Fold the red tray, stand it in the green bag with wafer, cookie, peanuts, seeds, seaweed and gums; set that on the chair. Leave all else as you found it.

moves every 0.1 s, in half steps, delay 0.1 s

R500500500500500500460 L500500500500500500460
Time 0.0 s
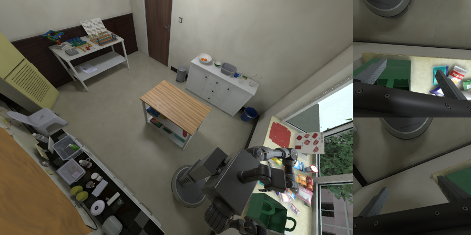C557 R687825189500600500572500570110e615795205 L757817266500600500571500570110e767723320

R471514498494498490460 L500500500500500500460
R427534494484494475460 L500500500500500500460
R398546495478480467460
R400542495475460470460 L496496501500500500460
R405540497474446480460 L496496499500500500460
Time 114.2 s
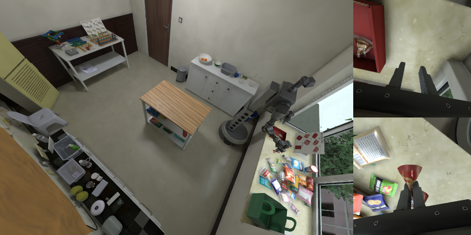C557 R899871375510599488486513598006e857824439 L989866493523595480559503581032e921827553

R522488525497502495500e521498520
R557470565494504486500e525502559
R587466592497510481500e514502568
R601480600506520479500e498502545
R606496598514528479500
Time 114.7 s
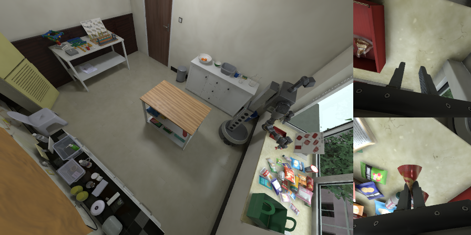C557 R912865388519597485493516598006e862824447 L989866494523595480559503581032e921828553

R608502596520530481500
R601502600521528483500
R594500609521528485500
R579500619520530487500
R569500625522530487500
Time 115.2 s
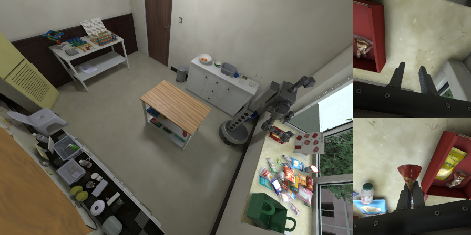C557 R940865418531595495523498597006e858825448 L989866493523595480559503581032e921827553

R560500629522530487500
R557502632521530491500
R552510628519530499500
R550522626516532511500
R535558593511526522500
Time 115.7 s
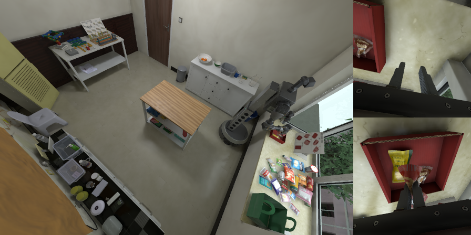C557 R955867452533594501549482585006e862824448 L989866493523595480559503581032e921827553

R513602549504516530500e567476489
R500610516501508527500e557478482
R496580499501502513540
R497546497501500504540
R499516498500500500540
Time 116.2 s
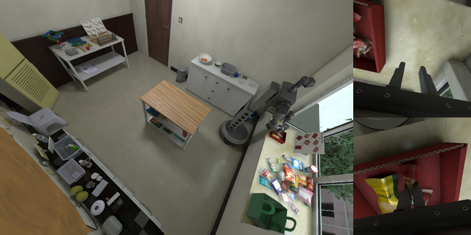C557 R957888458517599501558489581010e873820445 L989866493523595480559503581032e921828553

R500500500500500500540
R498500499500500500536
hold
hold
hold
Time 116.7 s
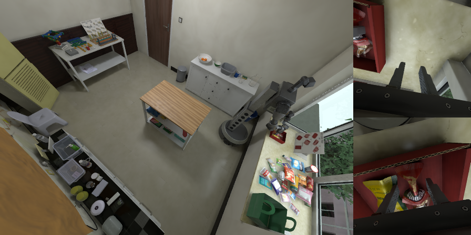C557 R957888458517598501558489581060e873820445 L989866493523595480559503581032e921828553

hold
hold
hold
R500484500
R500464500499500498500
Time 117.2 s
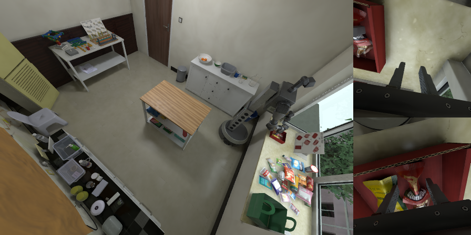C557 R957887458517599501558489581060e873820445 L989866493523595480559503581032e921828553

R502424499499500487500
R501396490501500475500
R480402459500504469500
R454434425498508468540
R436468399497514481540
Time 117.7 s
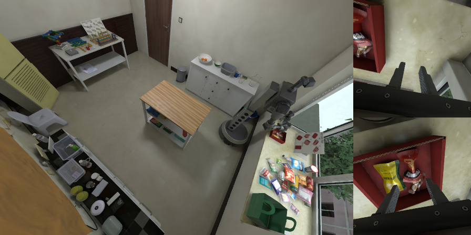C557 R953866451536593500557478580063e858825446 L989866493523595480559503581032e921828553

R429490389498520493540
R425500388498522501528
R425502390496524505500
R423500388498524506500
R421500387498524508500
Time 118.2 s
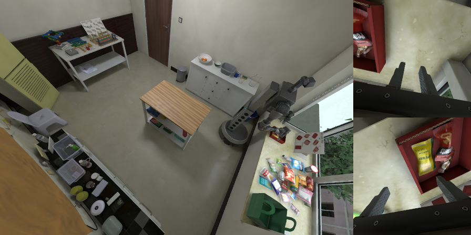C557 R934865422537593491570479568105e844828451 L989866493523595480559503581032e921828553

R421502387498524508500
R423502388496526507500
R423502389496526507500
R421500387497524510500
R421500387497524510500
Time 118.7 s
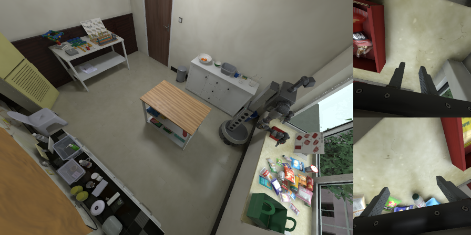C557 R913865394528595482584485552105e845828454 L989866493523595480559503581032e921828553

R421500387497524510500e519496460
R421500389500524508500e518496449
R421500389502526509500
R420502391504526509500
R423508394507522512500
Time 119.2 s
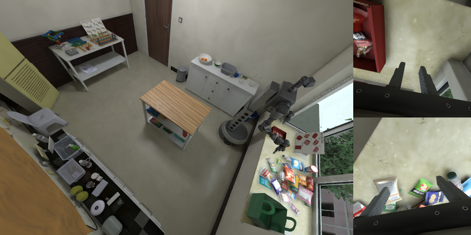C557 R894866368517596479594491534105e849827445 L989866493523595480559503581032e921827553

R425530403515518514500
R434548415519514515500
R458538449514508510500
R484514481
hold
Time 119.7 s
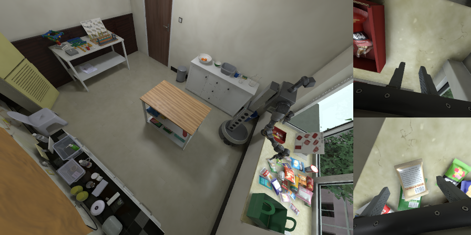C557 R879873348505599489598497522105e847823424 L989866493523595480559503581032e921827553

hold
hold
hold
hold
R500500500
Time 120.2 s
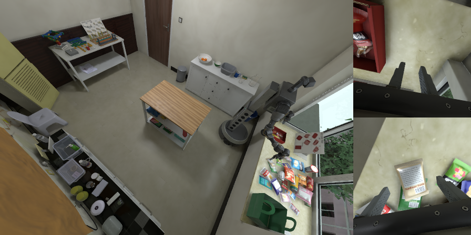C557 R879873348505599488598498522105e847823423 L989866493523595480559503581032e921827553

hold
hold
hold
R501544504513500506500
R497584510524500511500
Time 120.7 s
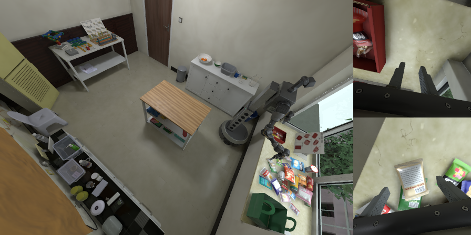C557 R879874348505599489598498522105e847823423 L989866493523595480559503581032e921827553

R496584507518500509500
R498558501508500502500
R499534502
R499520502
R499510502
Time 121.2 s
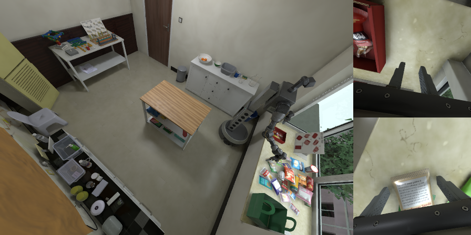C557 R879890350500600500598500522105e845820415 L989866493523595480559503581032e921827553

hold
hold
R500500500500500500460
R500500500500500500460
R500500500500500500460
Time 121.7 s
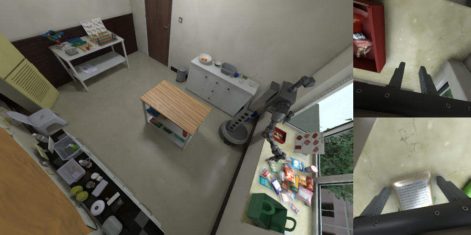C557 R879891350500600500598500522105e844820415 L989866493523595480559503581032e921827553

R500500500500500500460
R500500500500500500460
R500500500500500500490
R500498500500500500490
R500498500500500500490
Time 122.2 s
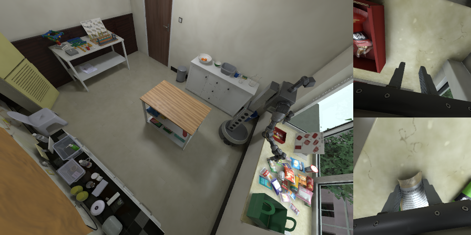C557 R879892349500600500598500522051e844820415 L989866493523595480559503581032e921827553

R500500500500500500490
R500500500500500500490
R500500500500500500490
R500500500500500500490
R499500502500500500490
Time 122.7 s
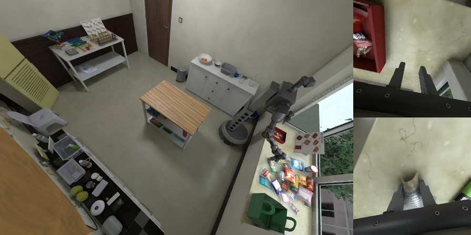C557 R879892349500600500598500522031e844820415 L989866493523595480559503581032e921827553

R500498500500500500490
R500500500500500500490
R500500500500500500490
R499500502500500500490
hold
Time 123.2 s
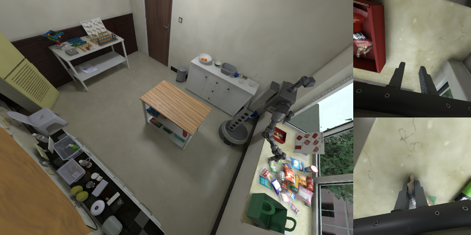C557 R879891350500600500598500522012e844820415 L989866493523595480559503581032e921827553

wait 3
R500500500500500500503
R500498500
hold
R502498501500500500497
hold
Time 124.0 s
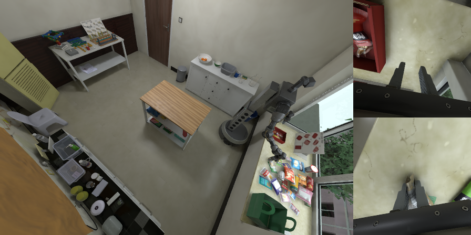C557 R879891350500600500598500522015e844820415 L989866493523595480559503581032e921827553

hold
hold
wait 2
R500498500500500500497
hold
R500498500500500500497
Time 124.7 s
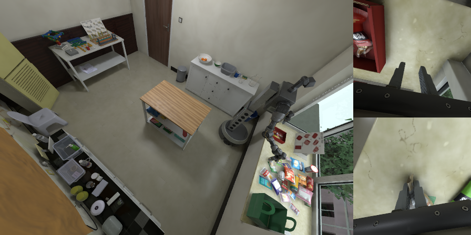C557 R879891350500600500598500521010e844820415 L989866493523595480559503581032e921827553

hold
hold
R500500500500500500497
R500498500
hold
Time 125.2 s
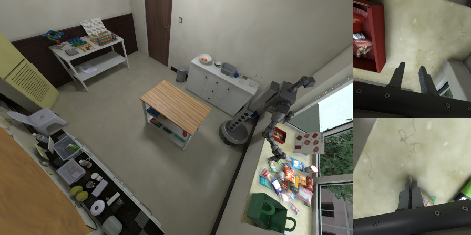C557 R879891350500600500598500521003e844820415 L989866493523595480559503581032e921827553

R500496500
R500488500
R500476500500500500507
R500458500494500498500
R503438497487500494507
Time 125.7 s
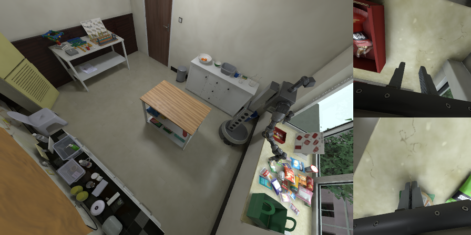C557 R879887349501600500598499521004e845820417 L989866493523595480559503581032e921827553

R501424496483500493500
R501420496481500493500
R501442498485500494500
R501474498
R501494498
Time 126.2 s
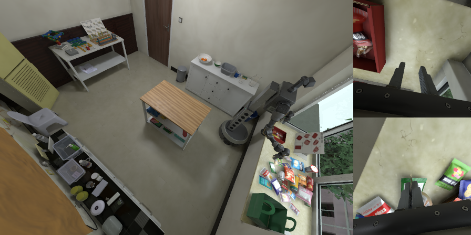C557 R879871349506599486598497522004e847823425 L989866493523595480559503581032e921827553

hold
R500500500
hold
hold
hold
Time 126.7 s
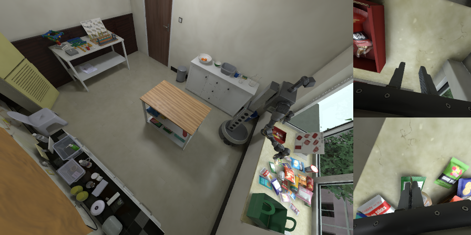C557 R879870349506599486598497522004e848823425 L989866493523595480559503581032e921827553

hold
hold
hold
hold
hold
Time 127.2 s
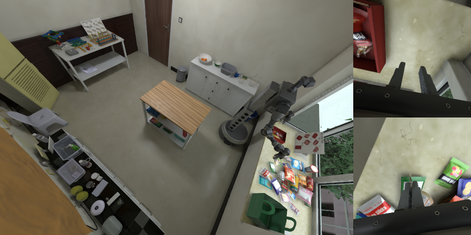C557 R879871349506599486598497522004e847823425 L989866493523595480559503581032e921827553

hold
hold
hold
hold
hold
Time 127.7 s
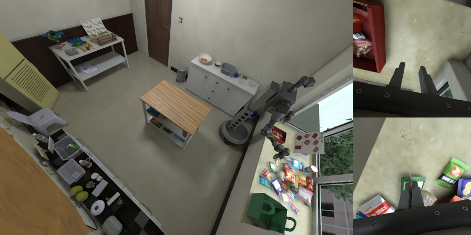C557 R879871349506599486598497522004e848823425 L989866493523595480559503581032e921827553

hold
hold
hold
hold
hold
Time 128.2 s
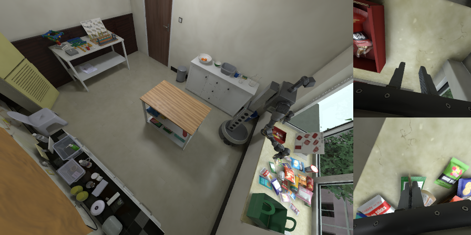C557 R879871349506599486598497522004e848823425 L989866493523595480559503581032e921827553

hold
hold
hold
hold
hold
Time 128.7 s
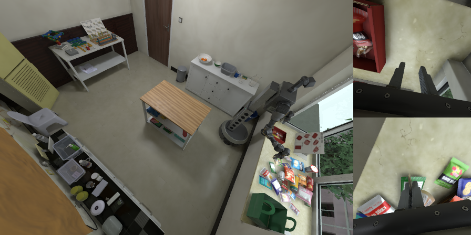C557 R879871349506599486598497522004e848823425 L989866493523595480559503581032e921827553

hold
hold
hold
hold
hold
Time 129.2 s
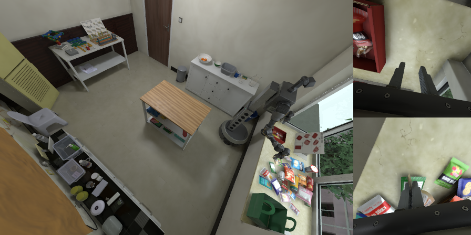C557 R879871349506599486598497522004e848823425 L989866493523595480559503581032e921827553

hold
hold
hold
hold
hold
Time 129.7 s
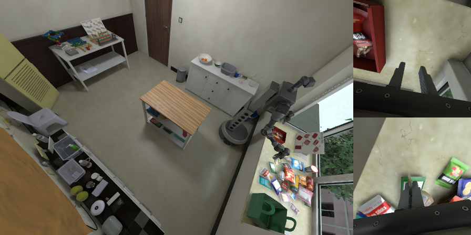C557 R879871349506599486598497522004e848823425 L989866493523595480559503581032e921827553

hold
hold
hold
hold
hold
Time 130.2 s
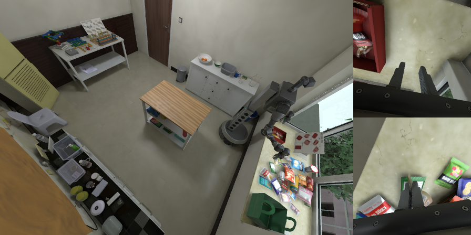C557 R879871349506599486598497522004e848823425 L989866493523595480559503581032e921827553

hold
hold
hold
hold
hold
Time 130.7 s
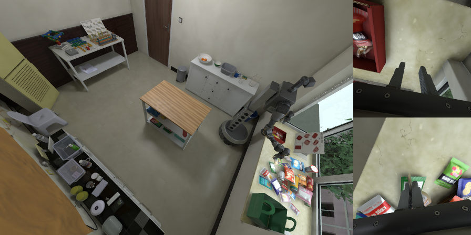C557 R879871349506599486598497522004e848823425 L989866493523595480559503581032e921827553

hold
R532480542491492493500
R566464585483486487500
R585468615485482486500
R584484617491482487500
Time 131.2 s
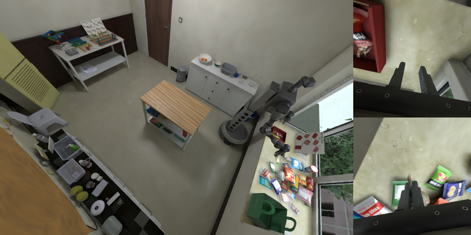C557 R888866359513597480596494528004e849825435 L989866493523595480559503581032e921827553

R586498617497482487500e497508572
R585502619501482488500
R585502619505482489500
R589500622505482491500
R587500621505480491500
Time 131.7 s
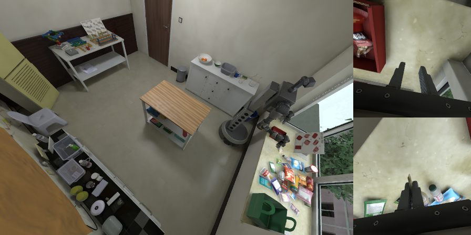C557 R910865390525595482589485543004e847827452 L989866493523595480559503581032e921827553

R585500621505480491500
R583500620507482489500
R584500623507482491500
R585498621507482491500
R585500621506482493500
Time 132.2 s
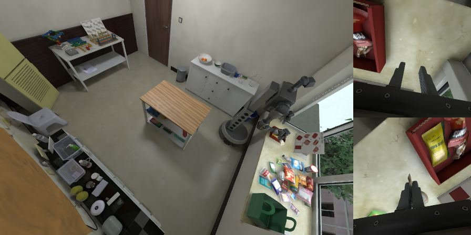C557 R932865421534594490579477556004e843828452 L989866493523595480559503581032e921827553

R583504620507484498500
R575518612507486506500
R550562582506492522500
R519602543504498536500e580480487
R502598515502500530500e559484483
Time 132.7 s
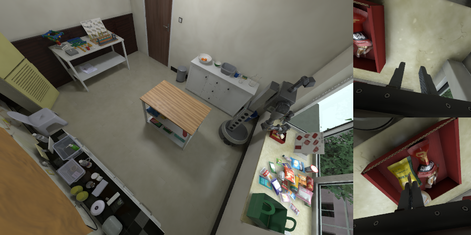C557 R949874447526596498575481563004e856825447 L989866493523595480559503581032e921827553

R499566502501500513540
R498528499502500501540
R498506499501500498540
R500498500500500500538
hold
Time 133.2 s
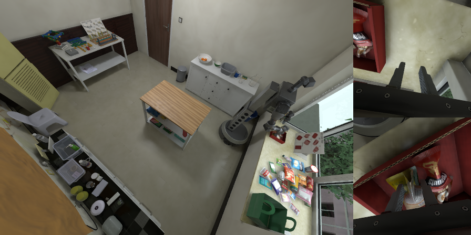C557 R949885448517598499576487563051e864823444 L989866493523595480559503581032e921828553

hold
hold
hold
hold
hold
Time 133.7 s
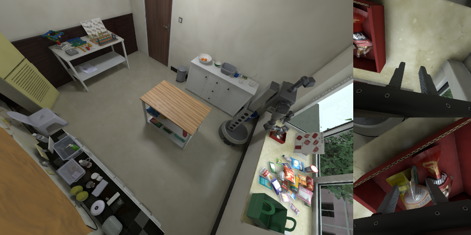C557 R949885448517598499576487563060e864823444 L989866493523595480559503581032e921828553

hold
R500486500
R500464500499500496500
R502424494500500479500
R498396483497500466500
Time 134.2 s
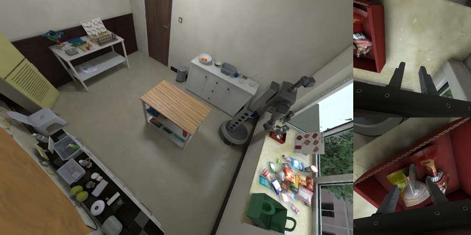C557 R950878448523597499576483563060e861824445 L989866493523595480559503581032e921828553

R478412446496504468500
R453450408495508480540
R439484384496516493540
R436498379496524501540
R434502378496528505540
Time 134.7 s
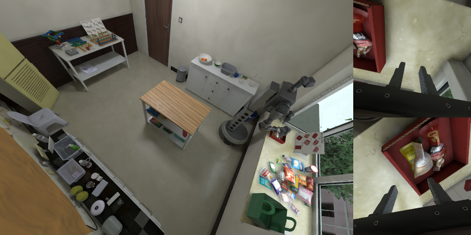C557 R938865425537593492578473556082e846827448 L989866493523595480559503581032e921828553

R434500380496528505528
R432500379498528506500
R430500377498528506500
R432500379498528506500
R432500379498528508500
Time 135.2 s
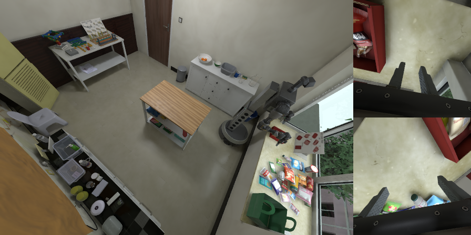C557 R922865398531594484590477538110e846827451 L989866493523595480559503581032e921828553

R432500379500528508500
R432500378500528506500
R432500379500528506500
R430500379500530506500
R429500381506528510500
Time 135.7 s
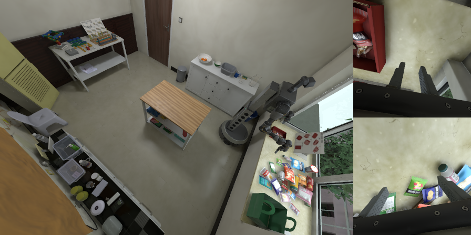C557 R903865364519596478598483512110e849826437 L989866493523595480559503581032e921828553

R431502383511528511500
R431502388517528513500
R431508390523526515500e509452378
R435528397527520516500e500440365
R444546410527514514500e492432371
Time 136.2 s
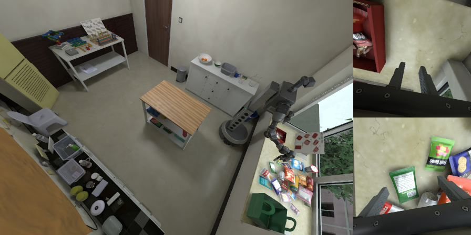C557 R885868335504600492599495487110e852815408 L989866493523595480559503581032e921827553

R463536446518508509500e494450417
R485514479
R499502502
hold
hold
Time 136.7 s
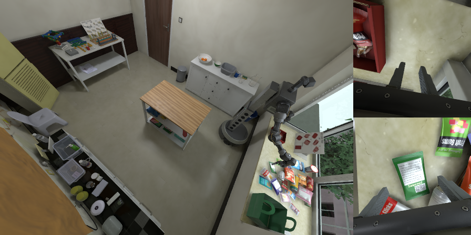C557 R880873328500600500599500484110e851809398 L989866493523595480559503581032e921827553

hold
R500502500
hold
hold
hold
